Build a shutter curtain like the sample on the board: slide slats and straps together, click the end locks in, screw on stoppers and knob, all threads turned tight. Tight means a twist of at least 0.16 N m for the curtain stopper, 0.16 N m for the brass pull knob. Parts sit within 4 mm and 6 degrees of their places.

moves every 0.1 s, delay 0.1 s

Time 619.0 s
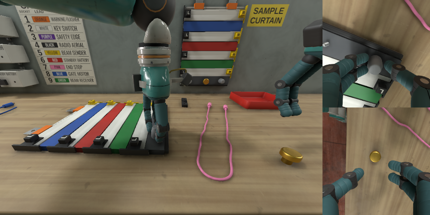C524 R564527292500600500478500598040t500470646i512528647m488528647e627469254 L496545307500600500548500412026t500522646i512480647m488479647e425474288 E500524

L501500501499450500500
L500500501499451500500t500494500i500505500m500506500
L500500501500451501500t500498499i500501499m500502499
L500500500500462501500t500489495i500508497m500509496
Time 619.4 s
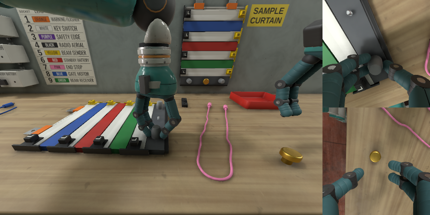C524 R564527292500600500478500598040t500470646i512528647m488528647e627469254 L496545308500600500595500469018t500518646i512483647m488483647e425475288 E500524

L500500500500482500500t500479490i500515494m500516493
L500500500500507500500t500473486i500521491m500521491e500496500
L500500500500532500500
L499499499500547500500
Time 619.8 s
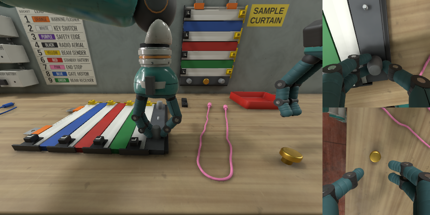C524 R564527292500600500478500598040t500470646i512528647m488528647e627469254 L496545308500600500589500454014t500516645i512485646m488485646e425474288 E500524

L499499499500551499500
L499500500501551499500
L500500500501551500500
L500500500501551500500
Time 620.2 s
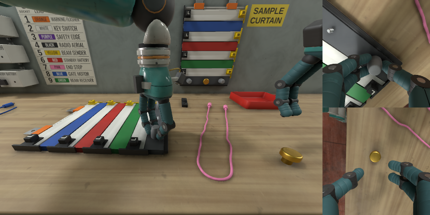C524 R564527292500600500478500598040t500470646i512528647m488528647e628469254 L496545308500600500540500409014t500516645i512485646m488485646e425474288 E500524

L500500500500551500500
L499501500500540500500
L500501500500519500500
hold
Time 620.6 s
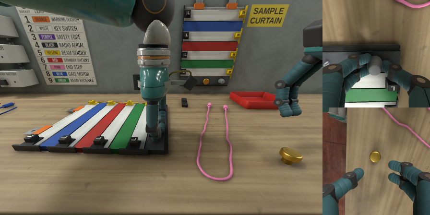C524 R564527292500600500478500598040t500470646i512528647m488528647e627469254 L495545308500600500487500401014t500516645i512485646m488485646e425474288 E500524

hold
L500501500500515500500
L500502500500527500500
L500502500500519500500
